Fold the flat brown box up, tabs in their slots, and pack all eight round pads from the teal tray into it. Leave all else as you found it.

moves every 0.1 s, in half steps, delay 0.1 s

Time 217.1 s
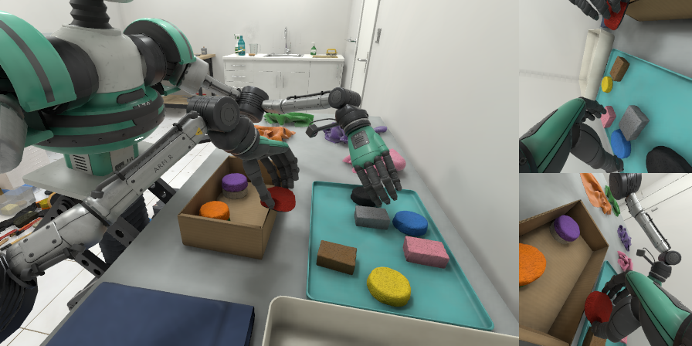C528 R508573369538591485536500593050t515511624i521577625m504576625r488570622l473573609e429554295 L568578382555582483529500596085t515503625i521403626m504403626r487402621l472402606e495553472

R415500547500484500500 L596524467493502473500
R446500529502490502500 L559516478495500483500
R480500512 L521506492
L504500501
hold
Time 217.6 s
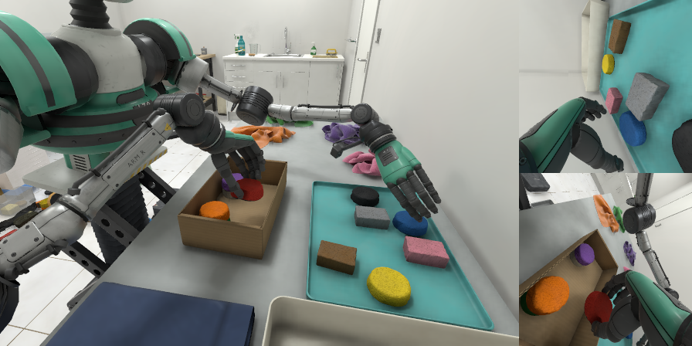C528 R492573379540591490526499597051t515511624i521578626m504576625r488570622l473573609e425555294 L586582375567571479530500595085t515503625i521403626m504403626r488402621l472402606e498551458

hold
hold
hold
R500534500 L498538500
R498568502 L498570500t500498500i500502500m500502500r500503500l500502501
R498586502 L496574501t500493500i500507500m500507500r500509500l500507503
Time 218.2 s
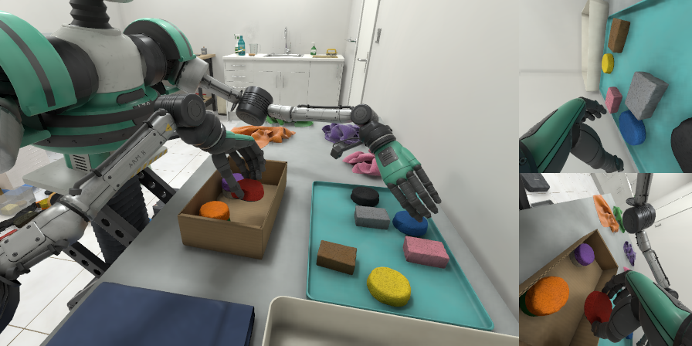C528 R492573379539591490526499597051t515511624i521578626m504576625r488570622l473573609e424556295 L587582375568571479530500596085t515503625i521403626m504403626r487402621l472402606e497552458

R498580502m500499500 L498548500t500489500i500511500m500511500r500513500l500510503
R498570502t500501500i500502500m500503500r500506500l500504501 L498526500t500490500i500510500m500510500r500506500l500509502
R498556502t500494500i500509500m500510500r500513501l500513501 L500510498t500497500i500501500m500500499r500503500l500503501
R500534502t500491500i500513500m500514500r500519500l500519499 L500506502t500492500i501504500m500501499r500504500l500503500
R502514500t500492500i500511500m500512500r500517499 L500506502t500486499i501507500m500503499
